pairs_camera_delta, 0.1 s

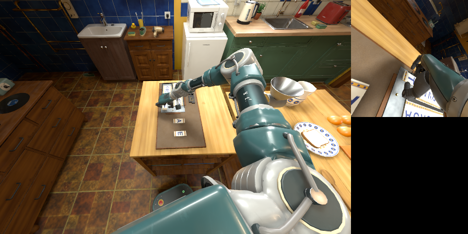R -72 -66 818, -3 41 91, -100 -6 -1, 26, tips 16 18 107, 16 76 108, 6 44 75, -10 41 66, -21 39 59. Base. Head -22 56. Camera 683, 0 -56 -83

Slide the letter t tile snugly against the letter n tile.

position x=-5 y=-1 z=+8 rotation rx=+0.9 ry=-0.9 rz=-4.8 grip=+1 thumb thumb_x=+0 thumb_y=-1 thumb_z=+0 index index_x=+0 index_y=+0 index_z=+0 middle middle_x=+0 middle_y=+0 middle_z=+0 ring ring_x=+0 ring_y=+0 ring_z=+0 little little_x=+1 little_y=+0 little_z=+0 | base forward=+0 left=+0 turn_left=+0.0
